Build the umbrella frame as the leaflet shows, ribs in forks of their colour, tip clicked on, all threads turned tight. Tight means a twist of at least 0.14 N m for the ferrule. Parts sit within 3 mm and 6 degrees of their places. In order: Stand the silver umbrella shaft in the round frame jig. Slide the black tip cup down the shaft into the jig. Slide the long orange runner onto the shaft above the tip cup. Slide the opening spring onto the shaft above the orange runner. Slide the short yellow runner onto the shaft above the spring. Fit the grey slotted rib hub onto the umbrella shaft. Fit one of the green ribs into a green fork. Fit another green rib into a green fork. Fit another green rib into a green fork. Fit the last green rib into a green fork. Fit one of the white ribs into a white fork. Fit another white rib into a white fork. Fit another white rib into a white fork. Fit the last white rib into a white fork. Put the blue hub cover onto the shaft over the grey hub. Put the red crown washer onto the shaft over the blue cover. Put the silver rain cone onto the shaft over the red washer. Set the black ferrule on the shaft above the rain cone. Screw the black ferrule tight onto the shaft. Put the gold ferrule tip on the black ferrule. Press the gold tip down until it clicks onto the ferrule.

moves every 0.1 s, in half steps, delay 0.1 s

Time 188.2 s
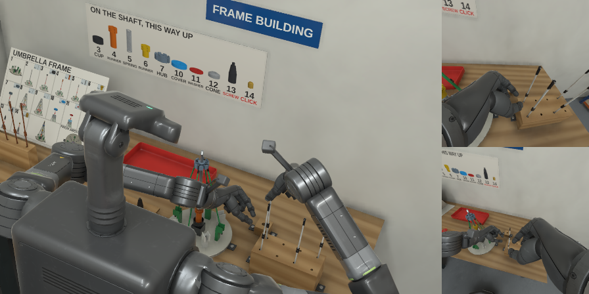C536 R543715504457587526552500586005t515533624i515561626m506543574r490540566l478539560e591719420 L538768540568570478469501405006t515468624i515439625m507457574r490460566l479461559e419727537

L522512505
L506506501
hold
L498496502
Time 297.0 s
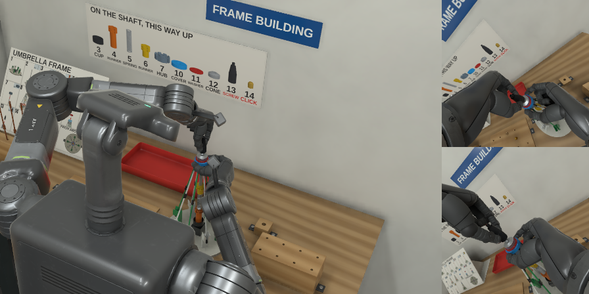C536 R502739563439526575577500563023t515521624i515572625m506545562r489543556l478542551e539765447 L501725563501600505456505410006t516467624i516439625m507455563r490457556l478458551e410681542

L500490498
L500490498
hold
hold
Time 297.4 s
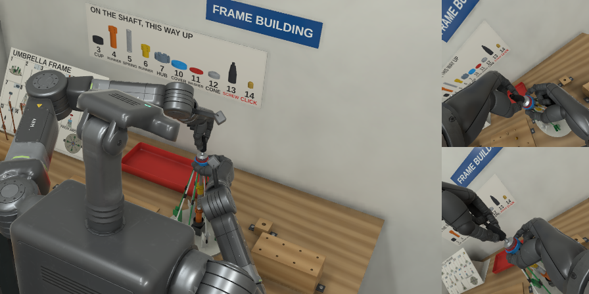C536 R502739563439526575577500563023t515521624i515572625m506545562r489543556l478542551e539765447 L501724563501600505456505410006t516467624i515439625m507455563r490457556l478458551e410680542

hold
L500498498498500502500
L500498500495500503500
L500500500493500503500
L500500502491500502500
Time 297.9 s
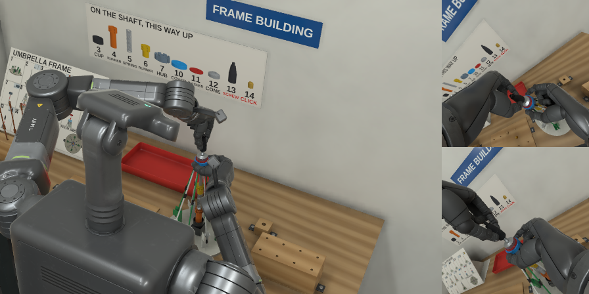C536 R502739563439526575577500563023t515521624i515572625m506545562r489543556l478542551e539765447 L501724563500600503456503410006t516467624i515439625m507455563r490457556l478458551e411680542

L500504500491500502500
L500506500
L500508498
L500508500
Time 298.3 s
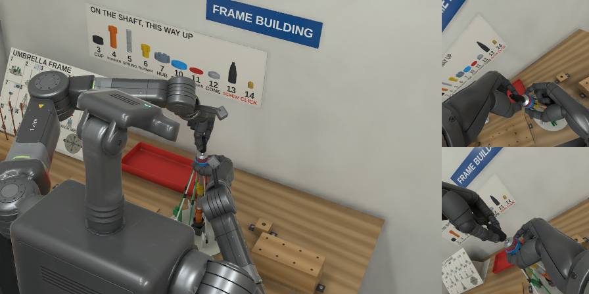C536 R502739563439526575577500563023t515521624i515572625m506545562r489543556l478542551e539765447 L501725563499600498456497410006t516467624i515439625m507455563r490457556l478458551e411681542

L500498498
hold
L500498498
hold
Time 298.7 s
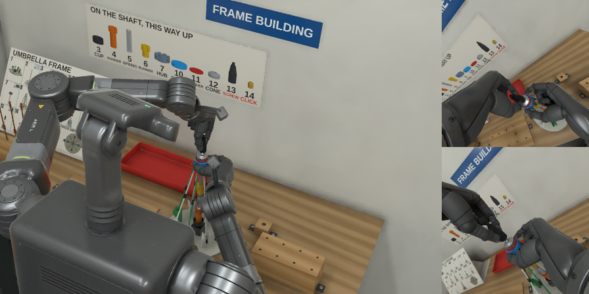C536 R502739563439526575577500563022t515521624i515572625m506545562r489543556l478542551e539765447 L501725563499600498456498410006t516468624i516439625m507455563r490457556l478458551e411681542

hold
hold
L498496498
L500492498
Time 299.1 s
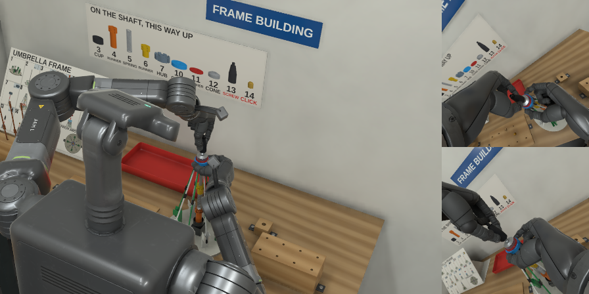C536 R502739563439526575577500563023t515521624i515572625m506545562r489543556l478542551e539765447 L501725563499600498456498410006t516468624i516439625m507455563r490457556l478458551e411681542

L500490498
L500490498t500488497i502510497
hold
hold
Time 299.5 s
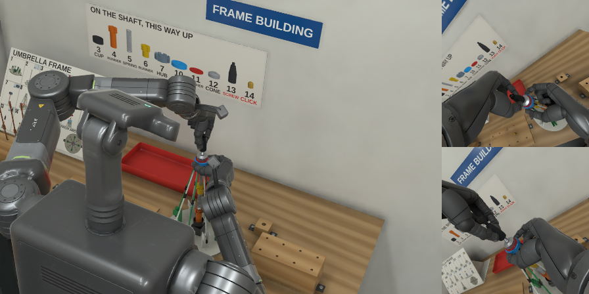C536 R502739563439526575577500563023t515521624i515572625m506545562r489543556l478542551e539765447 L501724563499600498456498410006t516468624i516439625m507455563r490457556l478458551e411681542

hold
hold
L500502498
L500504498
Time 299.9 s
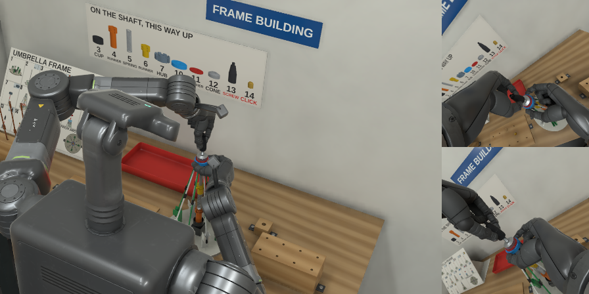C536 R502739563439526575577500563023t515521624i515572625m506545562r489543556l478542551e539765447 L501724563499600498456498410006t515467624i516439625m507455563r490457556l478458551e411681542

L500508498
L500508498
L498510498
L498510498
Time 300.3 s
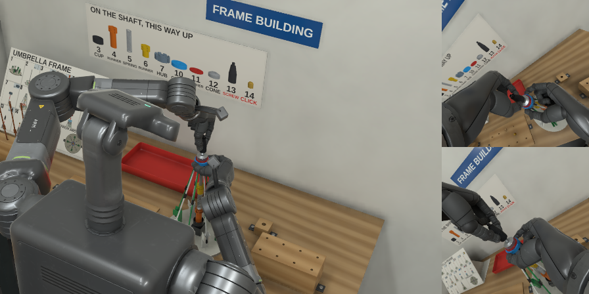C536 R502739563439526575577500563023t515521624i515572625m506545562r489543556l478542551e539765447 L501725563499600498456498410006t515467624i516439625m507455563r490457556l478458551e411682542

L500508498
L500504498
L500498498
hold
hold
